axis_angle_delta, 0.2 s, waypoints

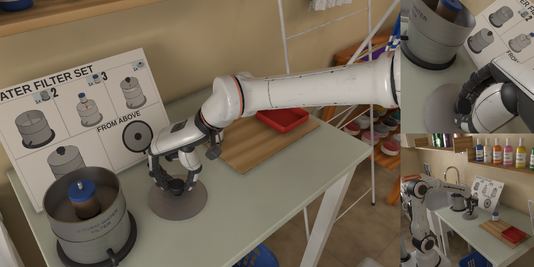R 578 172 48, 0 -1 -100, 84 55 -1, 31, tips 22 36 177, 34 89 178, 8 88 178, -14 61 79, -31 59 72. Camera 118 478 630, 60 -51 -62, -65 -76 -1

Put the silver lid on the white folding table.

position: 0.0 0.1 0.5; rotation: 0.76 -0.63 -0.16 0.4; gripper: 3.4; thumb: 0.0 -0.1 0.0; index: 0.0 0.1 0.0; middle: 0.0 0.1 0.0; ring: -0.1 0.0 0.0; little: 0.1 0.0 0.0
